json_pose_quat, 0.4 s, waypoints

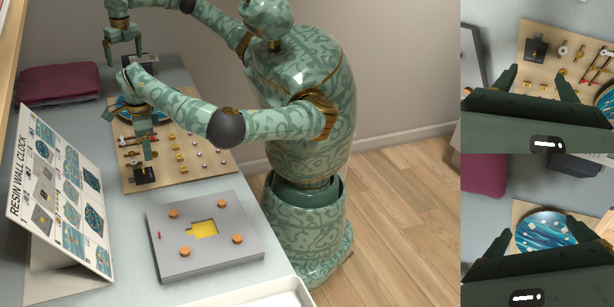R 583 -383 160, 1 1 -100, -90 -43 -1, 110. L 591 108 107, -2 1 -100, -1 -100 -1, 76. Base. Camera 668 1103 820, -25 -76 -60, -95 31 1
{"right": {"position": [0.583, -0.383, 0.160], "rotation": [0.005, -0.847, 0.532, -0.003], "gripper": 0.110}, "left": {"position": [0.591, 0.108, 0.107], "rotation": [0.007, -1.000, 0.004, 0.012], "gripper": 0.076}, "base": [0.000, 0.000, 0.000]}

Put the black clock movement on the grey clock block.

{"right": {"position": [0.584, -0.383, 0.160], "rotation": [0.005, -0.847, 0.532, -0.002]}, "left": {"position": [0.614, 0.118, 0.064], "rotation": [0.007, -1.000, 0.004, 0.007]}}
